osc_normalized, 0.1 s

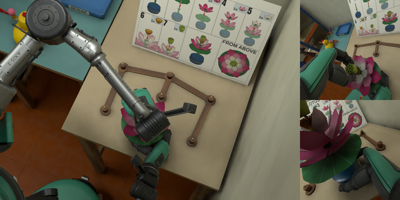R 441 245 28, -28 80 -53, 95 33 0, 84, tips 16 -4 124, 24 95 126, 6 95 125, -10 43 56, -22 42 51. L 437 252 215, 0 -1 -100, 17 -98 1, 24, tips 15 -28 124, 23 -66 125, 6 -66 125, -10 -42 56, -22 -42 51. Base. Camera 378 -141 1343, 7 35 -93, 99 -17 1

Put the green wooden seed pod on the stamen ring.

[0.000, 0.000, 0.000, 0.000, 0.000, 0.000, -0.45, 0.000, 0.000, 0.000, 0.000, 0.000, 0.000, 0.000, 0.000, 0.000, 0.000, 0.000, 0.000, 0.000, 0.000, 0.000, 0.001, -0.001, -0.003, 0.000, 0.000, 0.000, 0.81, 0.000, 0.000, 0.000, 0.000, 0.000, 0.000, 0.000, 0.000, 0.000, 0.000, 0.000, 0.000, 0.000, 0.000, 0.000, 0.000, 0.000, 0.000]
